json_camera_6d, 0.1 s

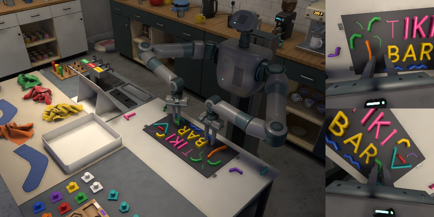R 86 72 1817, 1 82 57, -98 -10 16, 14. L 267 184 1650, 0 82 57, -72 -40 57, 33. Base. Camera 1171, -1 -82 -57
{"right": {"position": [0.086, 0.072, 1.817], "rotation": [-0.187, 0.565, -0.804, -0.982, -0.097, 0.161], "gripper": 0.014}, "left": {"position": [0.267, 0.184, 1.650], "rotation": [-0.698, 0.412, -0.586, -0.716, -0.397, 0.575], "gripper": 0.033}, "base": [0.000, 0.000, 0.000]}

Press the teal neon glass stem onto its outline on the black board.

{"right": {"position": [0.119, 0.108, 1.764], "rotation": [-0.195, 0.557, -0.807, -0.981, -0.101, 0.168], "gripper": 0.000}, "left": {"position": [0.338, 0.209, 1.613], "rotation": [-0.687, 0.425, -0.590, -0.727, -0.383, 0.570], "gripper": 0.033}, "base": [0.000, 0.000, 0.000]}
